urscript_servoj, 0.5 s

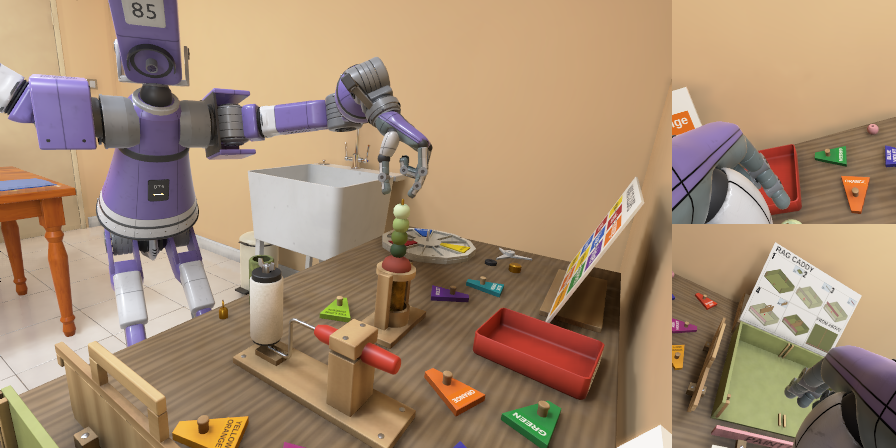R joints 27 122 28 106 109 -67 31, 486 -317 1144, 0 0 -100, 100 0 0, 96, tips 15 -12 123, 21 106 124, 4 106 125, -13 107 122. L joints 136 53 -91 85 71 -70 70, 668 286 1025, 15 -26 -95, -87 -50 0, 17, tips 14 -24 124, 15 -69 126, 6 -43 69, -10 -41 62. Torso joints 336. Base. Camera 1154 -179 1144, -79 54 -27, 55 83 5
servoj([0.4770, 2.1368, 0.4973, 1.8518, 1.9023, -1.1673, 0.5490]) # right
rq_move(0) # right
set_thumb([0.015, -0.012, 0.123]) # right
set_index([0.021, 0.106, 0.124]) # right
set_middle([0.004, 0.106, 0.125]) # right
set_ring([-0.013, 0.107, 0.122]) # right
servoj([2.3799, 0.9216, -1.5855, 1.4760, 1.2365, -1.2248, 1.2295]) # left
rq_move(209) # left
set_thumb([0.014, -0.024, 0.124]) # left
set_index([0.015, -0.069, 0.126]) # left
set_middle([0.006, -0.043, 0.069]) # left
set_ring([-0.010, -0.041, 0.062]) # left
set_torso([0.336])
set_base([0.000, 0.000, 0.0000])

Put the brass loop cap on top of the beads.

servoj([0.4755, 2.1358, 0.4959, 1.8540, 1.9002, -1.1651, 0.5506]) # right
servoj([2.3808, 0.9154, -1.6335, 1.7911, 1.1623, -1.2838, 1.3594]) # left
rq_move(205) # left
set_index([0.015, -0.069, 0.125]) # left
set_middle([0.006, -0.043, 0.074]) # left
set_ring([-0.010, -0.040, 0.065]) # left
set_torso([0.337])
set_base([0.000, 0.000, 0.0001])
